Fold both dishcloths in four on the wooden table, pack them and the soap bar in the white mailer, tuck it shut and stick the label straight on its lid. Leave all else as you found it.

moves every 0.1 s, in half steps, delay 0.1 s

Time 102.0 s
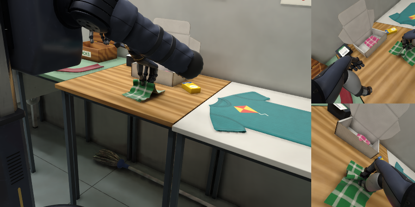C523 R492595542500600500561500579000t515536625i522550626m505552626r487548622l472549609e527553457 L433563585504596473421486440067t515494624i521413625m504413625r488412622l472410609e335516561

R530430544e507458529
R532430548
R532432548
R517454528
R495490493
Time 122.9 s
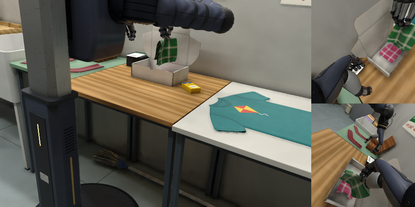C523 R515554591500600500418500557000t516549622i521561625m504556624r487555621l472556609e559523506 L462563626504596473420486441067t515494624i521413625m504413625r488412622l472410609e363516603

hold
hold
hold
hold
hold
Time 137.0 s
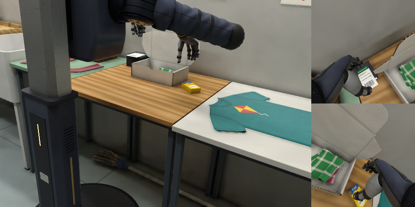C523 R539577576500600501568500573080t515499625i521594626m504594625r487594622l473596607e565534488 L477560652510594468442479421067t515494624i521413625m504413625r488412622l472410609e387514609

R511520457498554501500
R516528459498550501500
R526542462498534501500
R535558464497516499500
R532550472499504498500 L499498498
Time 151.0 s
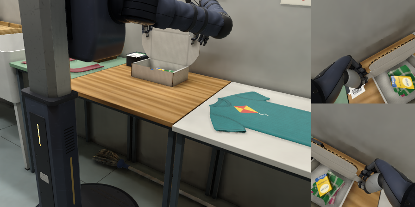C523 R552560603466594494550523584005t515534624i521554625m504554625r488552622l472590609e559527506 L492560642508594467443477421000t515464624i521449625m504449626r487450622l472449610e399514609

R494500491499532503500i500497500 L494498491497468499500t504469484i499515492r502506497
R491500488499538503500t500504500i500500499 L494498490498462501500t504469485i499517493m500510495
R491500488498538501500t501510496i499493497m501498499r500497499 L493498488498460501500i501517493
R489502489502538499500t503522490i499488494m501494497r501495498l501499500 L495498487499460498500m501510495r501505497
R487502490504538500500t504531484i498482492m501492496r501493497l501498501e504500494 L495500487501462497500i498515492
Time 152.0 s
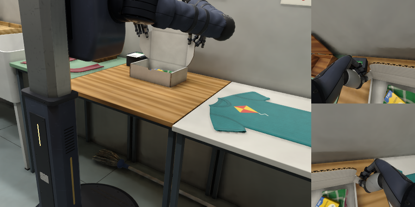C523 R548560598470593521591521536000t515538623i521549625m505552624r487552622l472588610e560529503 L490560637531593481503479402000t516462624i522450625m504450625r488451621l473451609e395511610

R479506491506538500500 L500504478502462493500
R480506493509538501500 L500504478503462492500
R480508493509538501500 L500504478503462492500
R480508493509536501500 L501506480503462490500
R478510494511536500500 L503508480503464490500e520504501
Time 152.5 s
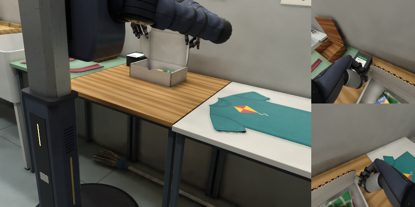C523 R545560596481591537598519504000t515538623i521550625m505551623r488551621l472587610e558532504 L489561633541591497536481409000t516462624i522449625m504450625r487451621l473451609e397511610

R478512494512536502500 L502508478504464488500e520502501
R479512495512536502500e485514517 L502510478504464488500
R479514495512536502500 L503510480504464488500
R479514495513536501500 L503512480503464486500
R479516495514534503500i498482491m500496499r500497499 L503512480503466486500
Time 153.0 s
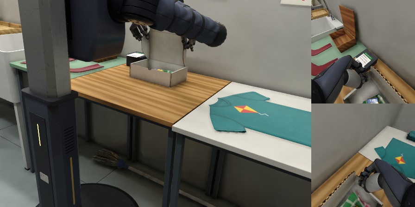C523 R541561594496586551594520473000t515538624i521550625m505551623r488550621l472587610e555536508 L488562628548586517563480425000t516462624i522449625m504450625r487452621l473451609e402513609

R480516497516532502500 L503514480505468485500
R481520495517526500500 L503518480507474484500
R481524490516518498500 L500520478509482484500e504560494
R480528487517510493500 L495526476513492484500t502469484i497517492r501502499e491596488
R481532486518502491500 L491530478516498485500e483602483
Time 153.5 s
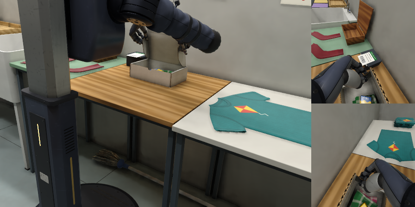C523 R536563590512576563586525454000t515537624i520550625m505551624r487550621l472587610e551542510 L487564623553577536576475440000t517462624i522449625m504450625r487452621l473451609e406520608

R483534485518498491500 L491532478516500487500e482586481
R486536486516498492500 L492532480515500490500e484572481
R486538486512498493500 L493532481513502490500e483566479
R487538488510498494500e489540478 L493532481512502491500e482562477
R487536488509498494500e480550478 L493532481510502492500e485552478
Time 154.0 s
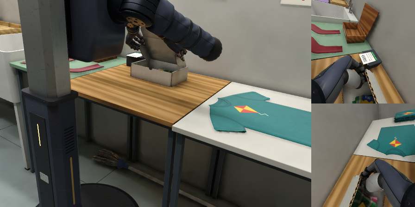C523 R533570585519563575588523458000t515537624i520550625m505551624r487550622l472587610e551551502 L483571617560564548574477437000t516462624i523449625m504449625r488451621l473451609e400545603

R487536488507498495500e478550477 L495532481507502495500e487546479
R487538490503498497500e478546477 L495532483505502496500e487542479
R487540490501498497500i499482491m500495497r501496498e478544477 L496534484503502497500e487538479
R490540491503494497500e480542471 L497534486506506498500e483538479
R493538494502492495500e483538468 L497532488507508502500t502470485m500512494e480536478
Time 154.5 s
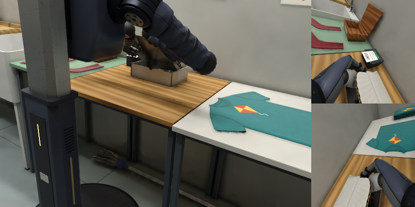C523 R530576581522558578589522459000t515538623i521550625m505551624r487550622l472588610e547561497 L481577614563558552573478435000t516462624i523449625m504449626r488451621l473451609e397553598

R495528498500494496500 L499522492e488524485
L503512497501504502500
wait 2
Rt502522491i498486494m500496498r501497499
Rt501508497i499495498m500499499r500499500l500501500
Rt500499500i500501500m500501500r500501500
Rt500498500i499502500m500502500r500502500l500502499
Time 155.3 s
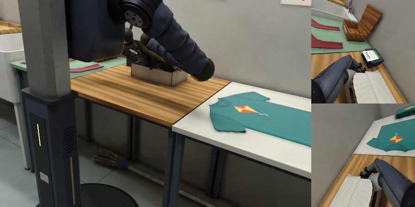C523 R529580580522555580590520462000t515536624i522550625m504551624r488551622l472588610e545566493 L480580613564556553572481433000t516462624i523449625m502450625r488452621l473451609e394558595

Rt499497500i500504500m500504500r500504500l500503499 Lt502469485i497518491m503511493r500501500
Rt499496500i500504500m500505500r500504500l500504499
Rt500488500i500516499m500511500r500514500l500510496
Rt500481500i500524499m500522500r499528500l499512494
Rt500475500i499530499m500523501r500531498l500510495 L504504499
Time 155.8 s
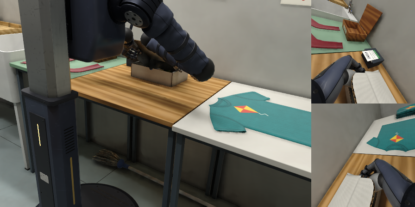C523 R529580580521556580590520462012t515531624i522558625m504558624r488558622l471593608e545566493 L480580613564556552571481433000t516462624i519449625m504450625r488452621l473451609e394558595

Rt500473500i499528500m500523501r500525499l501506497 Li500517492m501510494r500502499
Rt500473499i499525500m500523502r501520499l501505497
Rt500480499i500520499m500523500r500518501l500504498
Rm500519500
L502504499498502501500
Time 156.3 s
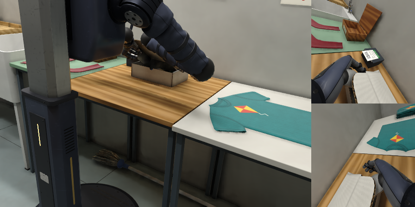C523 R529581580521557580590520462092t515492624i521602625m504596626r488598622l472602603e545566493 L480580612564556552571481433000t517462624i523449625m507450625r487452621l473451609e395558595

Rr500504500
hold
Lt499469484
hold
R499500498
R489500483e490514487
R482500464e483528474
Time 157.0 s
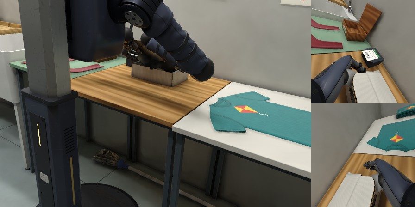C523 R529580580521557580590520462096t515488623i521606624m504606626r487607622l472604602e545566493 L480580612564556552571481432000t517462624i523449625m507450625r487452621l473451609e394558595

R492500454e488530459
R513498452e496524446
R539492452e503518432
R557488454e510510423
R567474456
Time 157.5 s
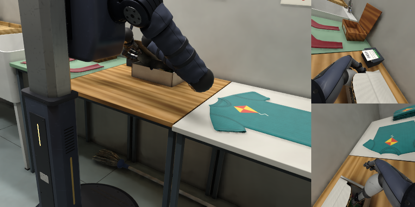C523 R534579566521557580590520462096t515488623i521606624m504606626r487607622l472604602e544572476 L480580612564557551571481432000t517462624i523449625m507450625r487452621l473451609e394558595

R569462462497496499500
R555462476483474500500
R537468490468452502500
R527468498463442504500
R522468502461440505500e552422475 Lm498511494r501503499
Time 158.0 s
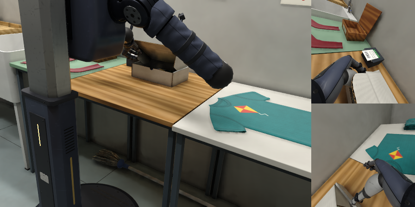C523 R545571560502569572597516482096t515488623i521606624m504606626r487607622l472604602e554562465 L480580612564557551571481432000t517462624i523449625m507450625r487452621l473451609e394558595

R521470505458440504500e544426491
R520470507460440503500
R515472511461440505500
R509476518461440505500
R502480527461440505500
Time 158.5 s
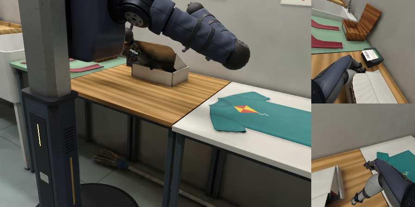C523 R549564561468589534593522529096t515488623i521606624m504606626r487607622l472604602e564545463 L480580612565556552571481432000t517462624i523449625m502451625r488452621l473451609e394558595

R493482537460440503500
R481488550460440503500
R469492564460440503500
R458498568460440503500e475450626
R451500567463442504500e469434618
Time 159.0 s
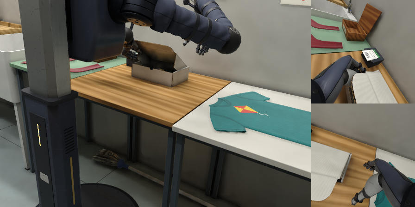C523 R543561573462588473561546565096t515488623i521606624m504606626r487607622l472604602e562534496 L481580612565556552571481432000t517462624i523450625m502451625r488452621l473451609e394558595

R444502565473458502500e461446602 Lt498468484
R433504563485476500500e453468587
R422506559496490500500
R414506555500496500500
R410508555
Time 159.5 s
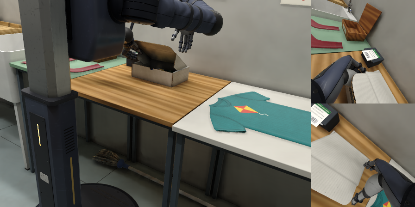C523 R527561587469582452545557569096t515488623i521606624m504606626r487607622l472604602e552526516 L480580612565556552571481432000t516462624i523450625m502451625r488452621l473451609e394558595

R411508552e450480554
R424512541e462472541 Lm503511493
R441516525e472486526
R464524506
R482526492 Li497517492m500510495
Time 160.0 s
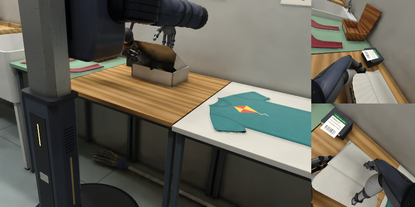C523 R506565598470583452545556569096t515488623i521606624m504606626r487607622l472604602e540523529 L480580612565556551571481432000t517462624i523450625m505450625r488452621l473451609e394558595

R494516491
hold
Li500516492
R500500500 Lt499469484m502511493
Lt499476490i500512495m501508496
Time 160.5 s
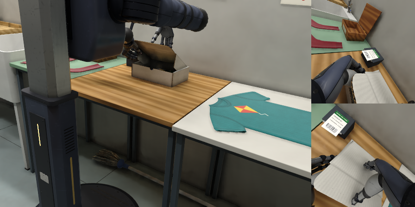C523 R505567597469583453545556569096t515488623i521606624m504606626r487607622l472604602e540525528 L481580612565556551571481432000t515462624i520449625m503450625r488452621l473451609e394558595

Lt499491497i499504498m501503498r500501500
Lt500501500i499499500m501499500r500499500l500499500
Lt500502500i500498500m500498500r500498500l500497500
Lt500503500i499497500m500497500r500496500l500496500
Lt499503500i499496500m501496500r500496500l500495500
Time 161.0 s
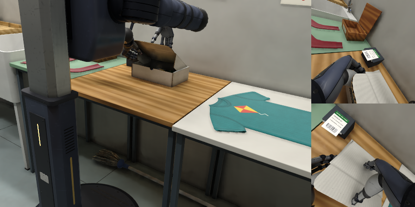C523 R505567597469583453545556569096t515488623i521606624m504606626r487607622l472604602e540525528 L480581612565557551571481432003t516465624i519447625m502448625r488450621l473448609e394558595

Lt499511500i500485500m500485501r499486500l500485500
Lt500518500i501479500m500478500r500471500l499478500
Lt500524500i502476500m501471499r499462498l500477501
Lt500526500i502474500m501474499r501468498l500472498
Lt500527500i502473500m501475500r501479500l499477496
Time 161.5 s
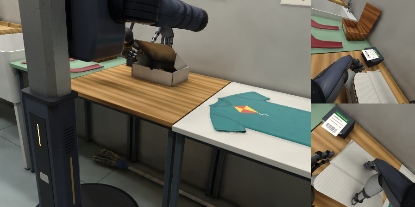C523 R505567597469583453545556569096t515488623i521606624m504606626r487607622l472604602e540525528 L481581612565557551571481432050t515486625i519423625m503421625r487415621l472423610e394558595

Lt500521499i501475499m500479500r501483501l501482494
Lt500513498m500484500r500490501l501488495
Lr500494500l501493497
hold
Ll499497499
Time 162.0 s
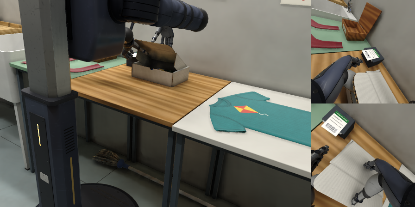C523 R505567597469583453545556569096t515488623i521606624m504606626r487607622l472604602e540525528 L481581612565557551571480432096t515512623i521394624m504394625r488394622l473397603e394558595

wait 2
L497500497
L486500480e491516488
Rm500500499 L472500466e480532478
L458498476e464534473
L446496500e444528473
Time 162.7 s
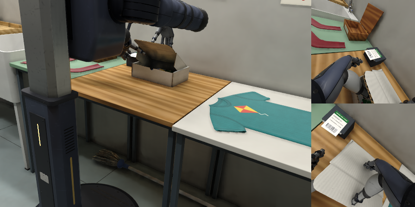C523 R505568597469583453545556569096t515488623i521606624m504606625r487607622l472604602e540525528 L476581608565557551571480432096t515512623i521394624m504393625r488394622l472397603e392561593

L438492522e427518473
L433486537e417508475
L437474547501504502500e419496480
L444466550500512506500e423486485
L465468546501534519500e424464498
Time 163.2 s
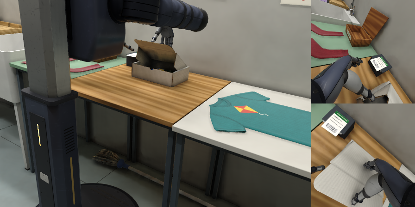C523 R505567597469583453545556569096t515488623i521606624m504606625r487607622l472604602e540525528 L460576616565558549569481430096t515512623i521394624m504393625r488394622l472397603e373565586

R499502498502500499500 L482476542503554529500
R494510491509502494500 L495480541502564533500
R491518482517502489500 L499482541501566534500
R489522477522502485500t501500500m500500501 L505484539501566534500
R488524475522502485500 L512484541502564533500
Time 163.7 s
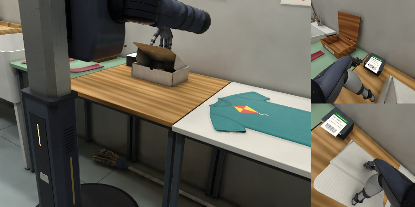C523 R504570595474588460549548573096t515488623i521606624m504607625r487607622l472604602e543527526 L457571626564576515528496404096t515512623i521394624m504393625r488394622l472397603e355549589

R487526477522500485500 L521486548502564533500
R488530481522500485500 L533488556501566536500
R489532483522500485500 L552492561501566536500
R489536483522500485500 L567494562502566533500
R492536484524500484500e509516484 L574500552505566530500
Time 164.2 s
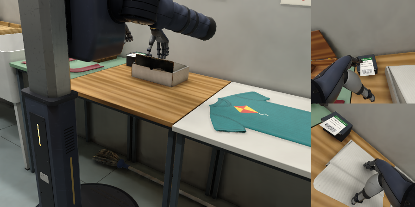C523 R501578590487597480554524581096t515488623i521606624m504606626r487607622l472604602e547532519 L465569639536592485469497405096t515512623i521394624m504393625r488394622l472397603e361539597

R492536486525500486500t500498499 L574502540510566526500
R493536488524500484500 L570506524519566516500
R491536488522500485500 L565508513526568507500
R492528490522500485500 L564510505529568502500
R496518495524500484500 L565512500528568500500
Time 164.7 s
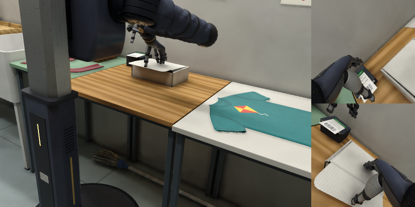C523 R500587588501600501556498583096t515488623i521606624m504606626r487607622l472604602e549538516 L482570648510599487419500441096t515512623i521394624m504393625r488394622l472397603e385537605

R499516496524500484500 L565514496528568500500
R499516498522500485500t500501500e497512499 L564512494527568502500
R500516500522500485500e496512500 L565512489527566502500e572492497
R503516503522500485500t500503500e493514498 L565516481526562500500e571492495
R509516512520500486500t500504501e493514498 L571520468522552500500
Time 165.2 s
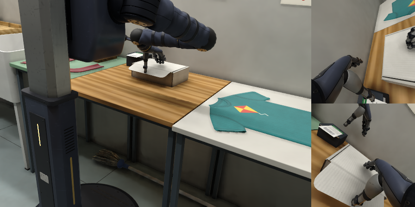C523 R499591588515596522554473580096t515486622i521606624m504606626r487607622l472604602e548542515 L499573646507600506400507500096t515512623i521394624m504393625r488394622l472397603e404536605

R514512518517500489500t501506501e494510500 L577522455517544500500
R509504512510500494500t501506502e496504501 L580524447515540500500
R503498497505502496500t501506502 L577526444515538500500
R490492480505502496500 L569532447513534501500e565498474
R480486467507500495500 L556538456511530500500e556500473
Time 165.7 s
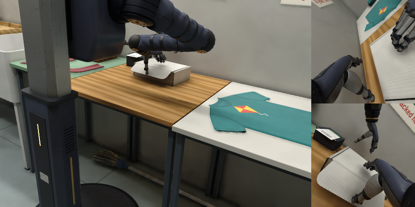C523 R500591589521592532552462577096t516492623i521606624m504606626r487607622l472604602e547543515 L520580634511598517408504540096t515512623i521394624m504393625r488394622l472397603e423536600

R480480467499500498500 L535546473508518499500
R486472475489500504500 L516556487
R491464488481500512500t499497499 L502558495
R496462495478500515500t499495499 L498552494
R497474497485500510500t499495499 L494532491500500500500
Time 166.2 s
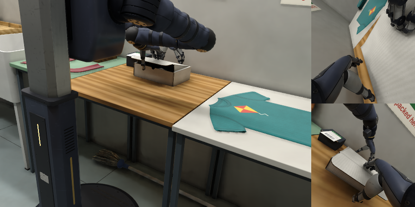C523 R496584583516595525553470579096t516492624i521606624m504607626r487607622l472604602e547542515 L526593628513597520413502550096t515512623i521394624m504393625r488394622l472397603e433540595

L493512488
R497498499498500501500 L488504485
L488504485t503499500
R501500502
Lt503499500
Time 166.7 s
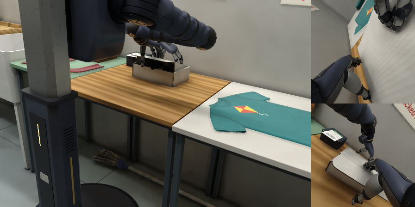C523 R496582582513597520554476581096t515488623i521606624m504607626r487607622l472604602e548541515 L524596625513597521413501550096t514512623i521394624m504393625r488394622l472397603e429543595

hold
Lt502500500
L499498498
hold
hold
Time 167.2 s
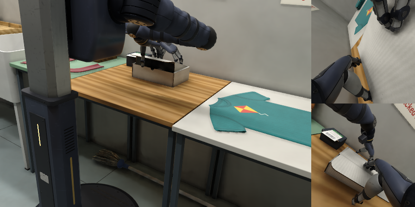C523 R496582582513597520554476581096t515488623i521606624m504607626r487607622l472604602e548541515 L524596625513597520413501550096t516512623i521394624m504393625r488394622l472397603e428544595

L500500500
hold
hold
Lt501499500
Lt501497500
hold
Lt501497501
Lt502499500
Lt500499500
hold
hold
Lt500501500
hold
hold
Lt501500500
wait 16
R503494503488500507500e505486502
R509486507476500516500
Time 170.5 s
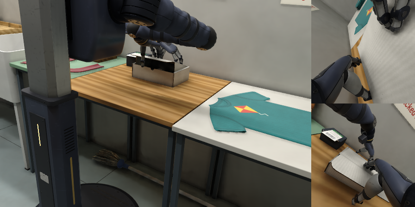C523 R496581582511598517555480581096t515488623i521606624m504607626r487607622l472604602e548540515 L524596625513597520413501550096t516508623i521394624m504393625r488394622l472397603e428544595

R513484510472500517500
R511486511478500515500
R512484515495500504500
R513484516510500494500
R507492512510500494500
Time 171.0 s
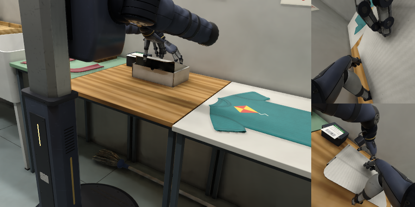C523 R499577586504600506556493583096t515487623i521606624m504606626r487607622l472604602e550536515 L524596625513597520413501550096t516508623i521394624m504393625r488394622l472397603e428544595

hold
R501500502
Rt501503501
Rt501504501
hold
Rt501505501
Rt501504501
hold
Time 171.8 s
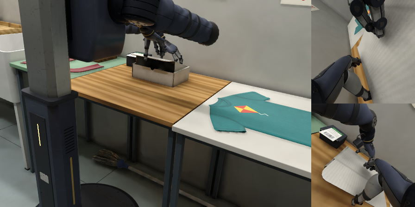C523 R499577586505600508556491583096t515488622i521606624m504606626r487607622l472604602e550536515 L524596625513597520413501550096t515508623i521394624m504393625r488394622l472397603e428544595

Rt500503501
Rt501504501
Rt501505501
Lt502500500
hold
hold
Rt500502500
Li501501500
hold
Rt500503501 Lt503501500i501500500
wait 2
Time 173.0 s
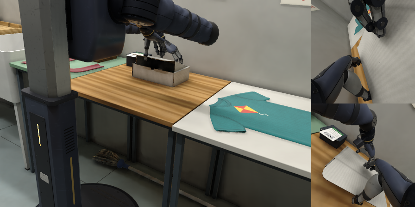C523 R499577586505600508556491583096t515489623i521606624m504606626r487607622l472604602e550536515 L524596625513597520413501550096t515508623i521395624m504393625r488394622l472397603e428544595

Lt503500500
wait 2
Li501499499
hold
Li501500499
Rt500503501 Li500503501
Li500505502
Li500506503
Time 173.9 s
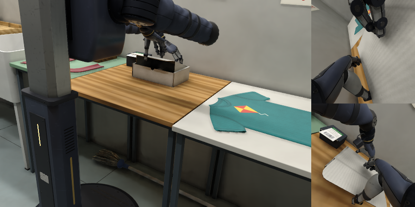C523 R499577586505600508556491583096t515489623i521606624m504606626r487607622l472604602e550536515 L524596625513597520413501550096t516508623i521396624m504393625r488394622l472397603e428544595

Li500507502
Li500504501
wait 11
Li501500500
hold
hold
R505500507
R509500512
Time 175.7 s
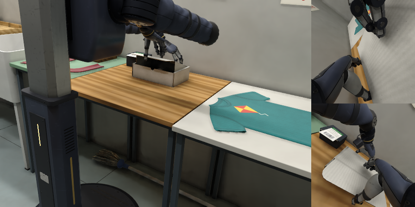C523 R499577586505600508556491583096t515488623i521606624m504606626r487607622l472604602e550536515 L524596625513597520413501550095t516508623i521402626m504393625r488394622l472397603e428544595

R510500513505500496500
R510500513507500495500
R508500510505500496500t500506501 Lt504501500i501500500
hold
R507502506 Li502499500
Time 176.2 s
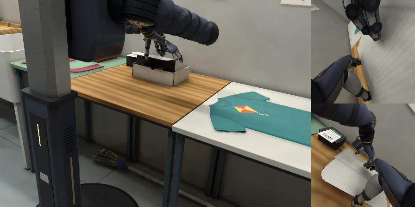C523 R500577588507599510555488583096t516486622i521606624m504606626r487607622l472604602e550536515 L524596625513597521413501550095t514508623i520402626m504393625r488394622l472397603e429543595

Rt499506501
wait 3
Li503500500
hold
hold
Rt498506501 Li503500500
Li503499500
hold
hold
Li503500500
hold
hold
Li502500500
